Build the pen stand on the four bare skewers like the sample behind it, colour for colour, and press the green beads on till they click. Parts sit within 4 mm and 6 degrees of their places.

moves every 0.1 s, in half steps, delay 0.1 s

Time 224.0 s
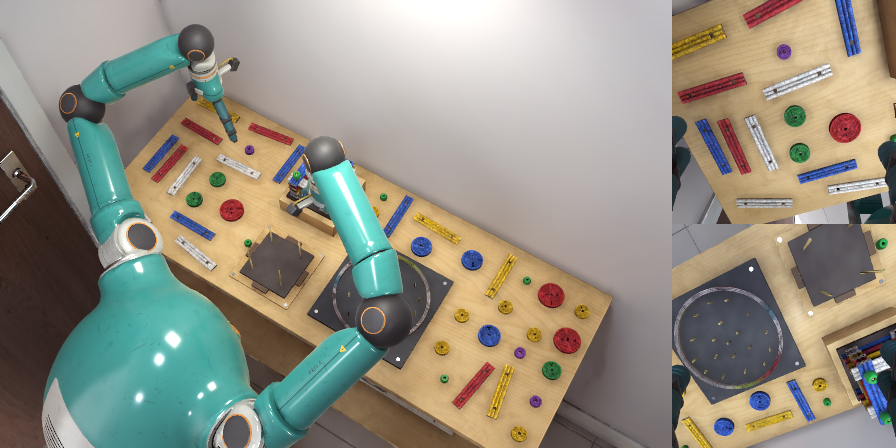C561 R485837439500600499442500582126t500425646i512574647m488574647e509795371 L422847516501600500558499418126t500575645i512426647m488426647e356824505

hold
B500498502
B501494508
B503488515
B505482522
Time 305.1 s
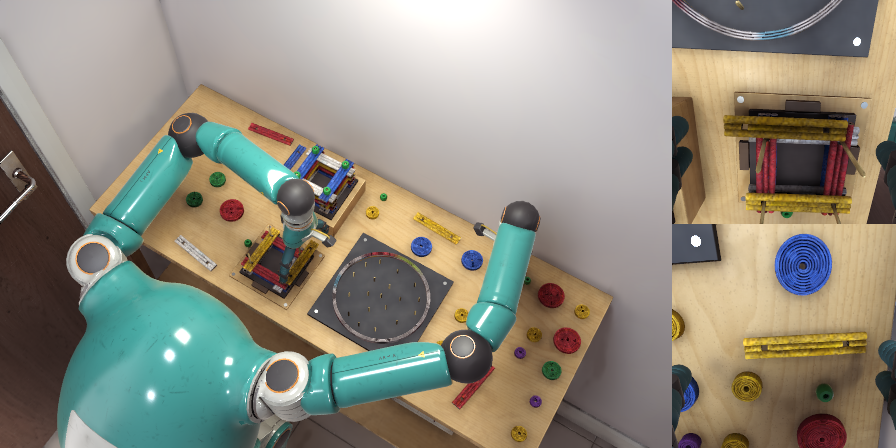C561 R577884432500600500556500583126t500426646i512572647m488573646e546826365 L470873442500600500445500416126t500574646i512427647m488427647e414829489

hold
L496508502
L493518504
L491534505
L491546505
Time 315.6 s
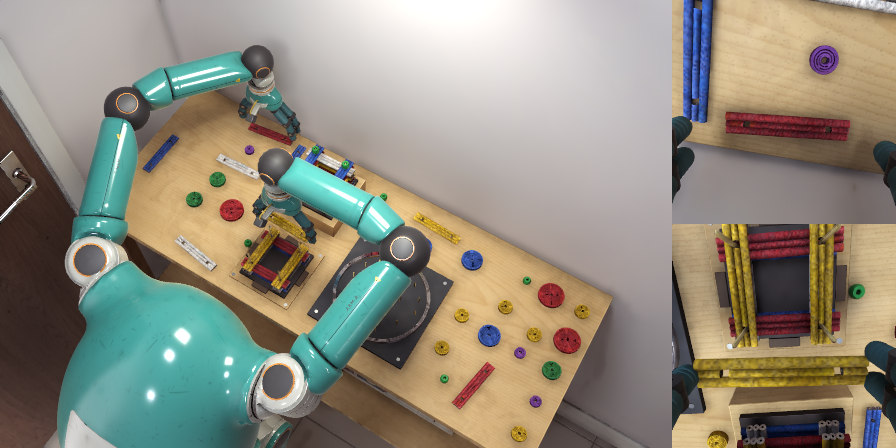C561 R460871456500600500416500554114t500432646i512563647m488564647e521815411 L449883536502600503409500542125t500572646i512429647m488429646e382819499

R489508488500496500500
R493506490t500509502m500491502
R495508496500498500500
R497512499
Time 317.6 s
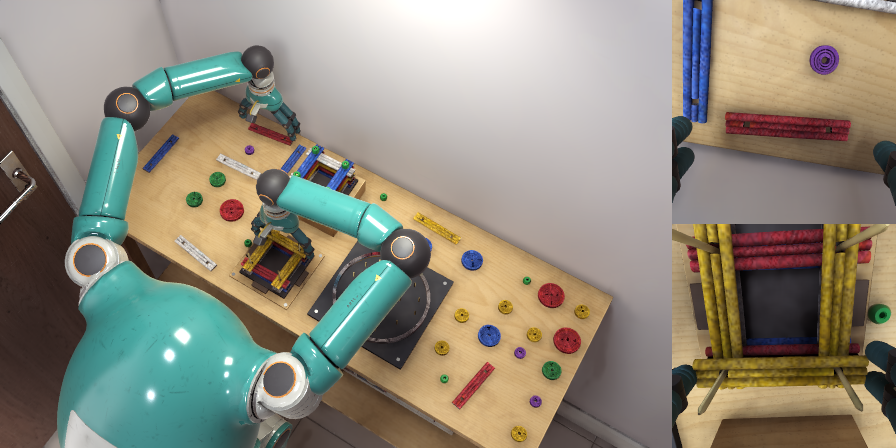C561 R459883454500600500414500552118t500430645i512564647m488565647e521821413 L449883536502600503409500542125t500572646i512429647m488429646e382819499

R504446498t500497500i500504500m500503500
R512426496t500495500i500507500m500506500
R537424489500502500500t500497500i500506500m500505500
R566436483e532474446
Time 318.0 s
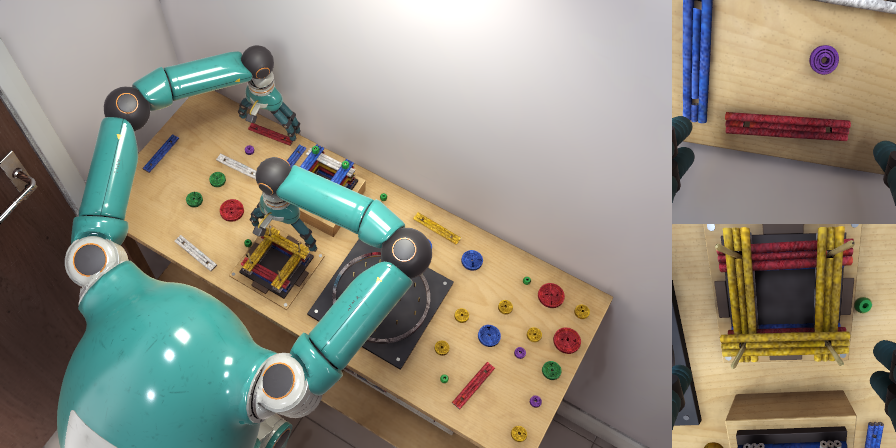C561 R464868453500600501415500552126t500425645i512572647m488572647e523815409 L448883536502600503409500542125t500572646i512429647m488429646e382819499

R588456482500504500500t500501500m500501500e542484434
R601474484e545500432
R608490489497502499500e544512435
R608500494499504498500e538516441
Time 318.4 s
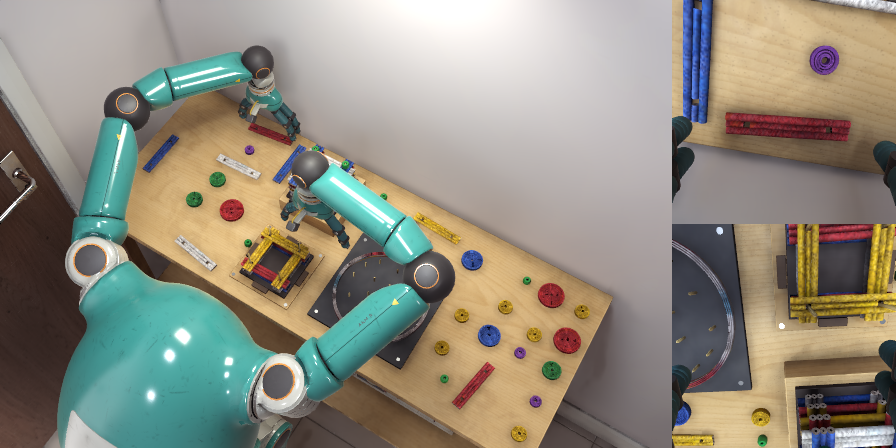C561 R484863450500600500416500554126t500426645i512573647m488572647e533814394 L449883536502600503409500542125t500572646i512429647m488429646e382819499

R609506500500504500500e532518446
R610510506500504500500e525518457
R609516512e520522469 L500500500
R607520517499502498500e514518476
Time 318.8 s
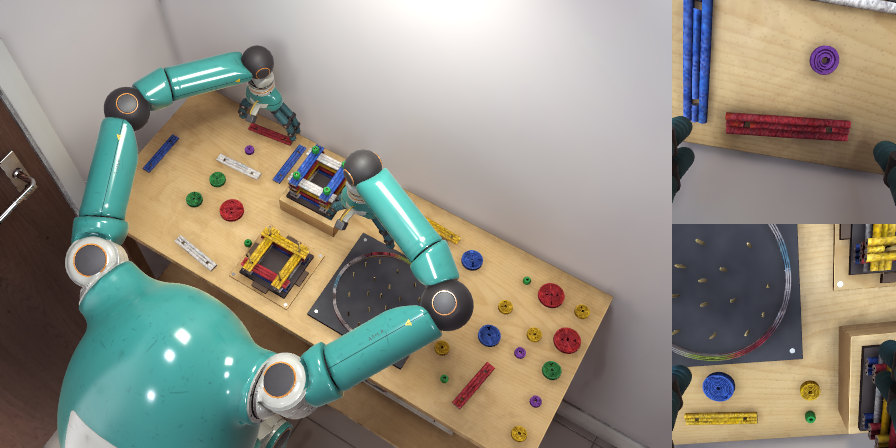C561 R508865451500600500417500556126t500426645i512573647m488572647e539819384 L449883536502600503409500542125t500572646i512429647m488429646e382819499

R603524522501504497500
R601528527501504497500
R599534531500504500500
R594540535
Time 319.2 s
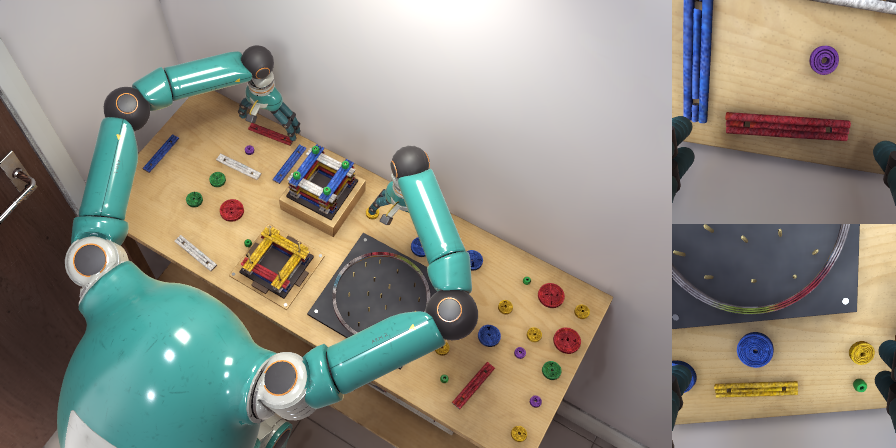C561 R533873458499600499419500559126t500426645i512573647m488572647e541824384 L449883536502600503409500542125t500572646i512429647m488429646e382819499

R581550536501502497500
R566554533501502497500
R539546522
R517534511502502499500e499512507
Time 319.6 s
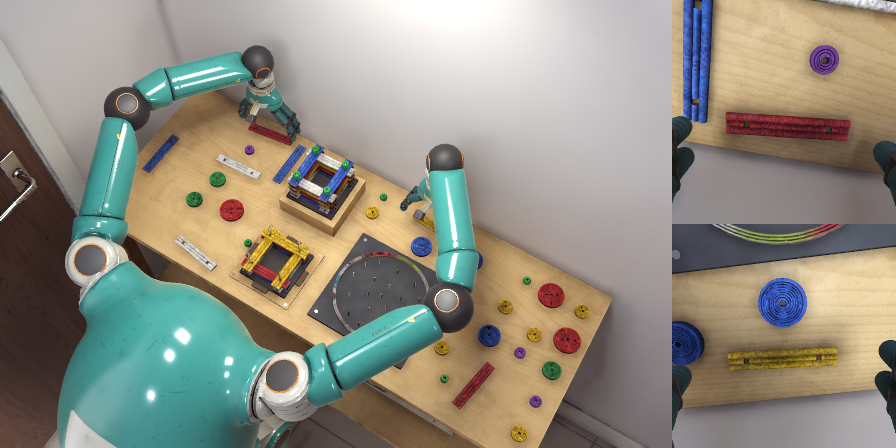C561 R545883464500600499420500559126t500426645i512573647m488572647e540830390 L449883536502600503409500542125t500572646i512429647m488429646e382819499

R505518504
hold
hold
R500500500
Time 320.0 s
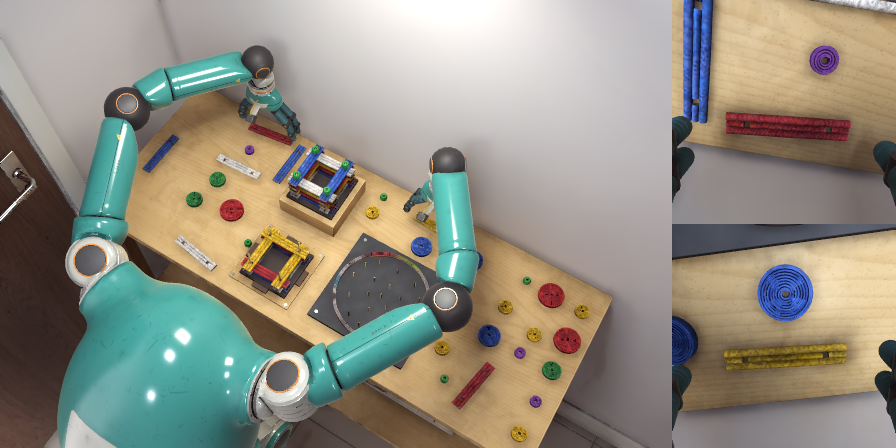C561 R545885465500600500420500560126t500426645i512573647m488572647e540830390 L449883536502600503409500542125t500572646i512429647m488429646e382819499

R500502500
R503508505500498500500
R506516511
R508534514500498500500
R509548513
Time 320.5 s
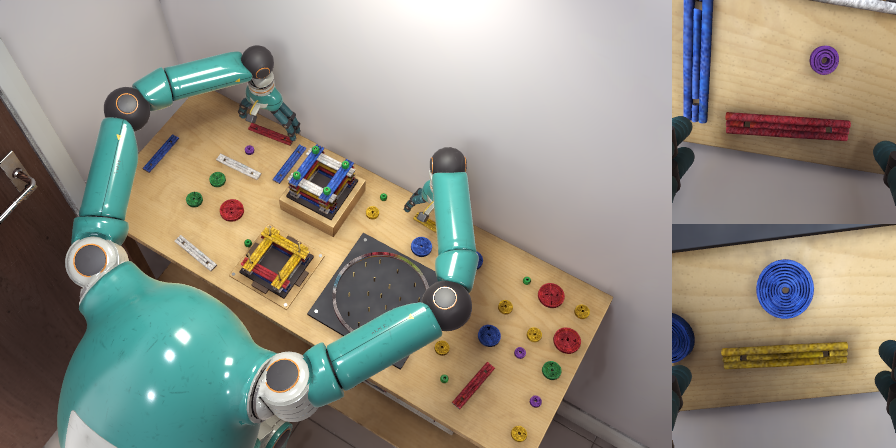C561 R546887466500600500419500559126t500426645i512573647m488572647e539832392 L449883536502600503409500542125t500572646i512429647m488429646e382819499

R506550506
R502540504
R500526500
R500514500
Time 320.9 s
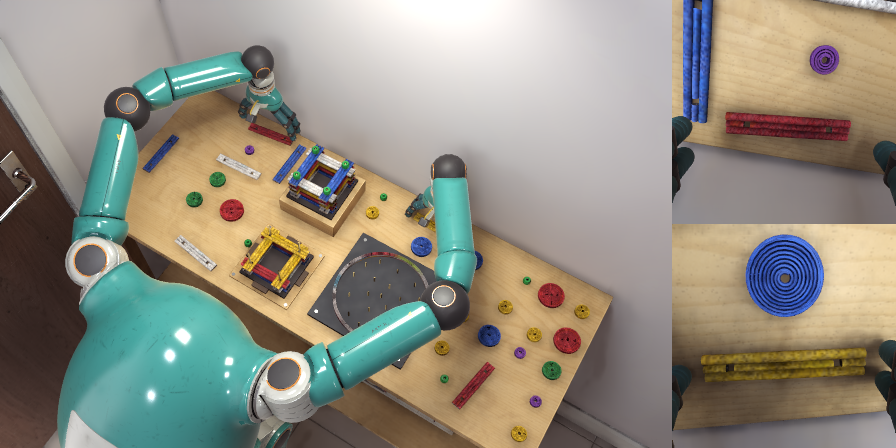C561 R547897468500600500419500559126t500426645i512573647m488572647e540837393 L449883536502600503409500542125t500572646i512429647m488429646e382819499

hold
R500504500
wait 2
Rt500505501i500496500m500496500
Rt500506501i500495500m500495500
Rt500506500m500495500
Rt500505500i500495500m500495500
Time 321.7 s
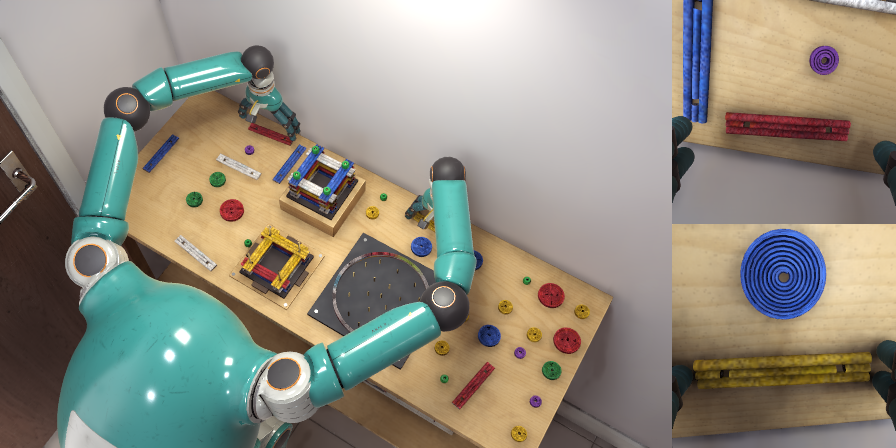C561 R547898468500600500419500559122t500429645i512569646m488568647e540837393 L448883535502600503409500542125t500572646i512429647m488429646e382819499

Rt500505500i500495500m500495500
Rt500505501i500494500m500495500
Rt500502501i500494500m500499500
Rt500500501i500493501
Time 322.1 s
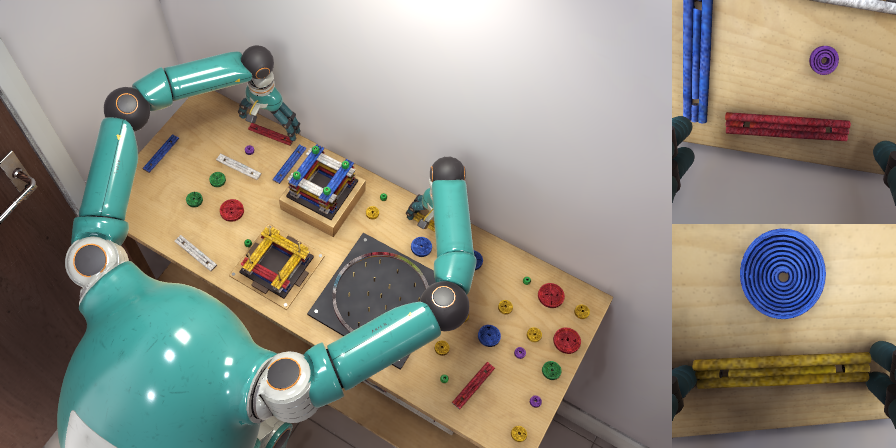C561 R547898468500600500419500559117t500430645i512565646m488565646e540837393 L448883535502600503409500542125t500572646i512429647m488429646e382819499

Rt500503501i500497501m500497501
Rt500508503i500495502m500493502
Rt500512503i500493502m500491502
Ri500492502
R501502497
R501492497m500491501e499488503
R498476496i500492502
